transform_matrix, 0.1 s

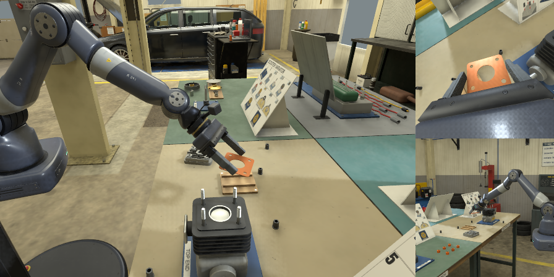R 697 -334 142, 61 -46 -64, -59 -81 3, 92. Base. Camera 460 -865 505, 25 85 -46, 95 -30 -3
matrix: 0.532 -0.585 0.612 0.697 -0.360 -0.811 -0.462 -0.334 0.766 0.025 -0.642 0.142; gripper: 0.092
base: 0.000 0.000 0.000

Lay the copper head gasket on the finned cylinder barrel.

matrix: 0.444 -0.781 0.439 0.672 -0.484 -0.622 -0.616 -0.377 0.754 0.061 -0.654 0.176; gripper: 0.087
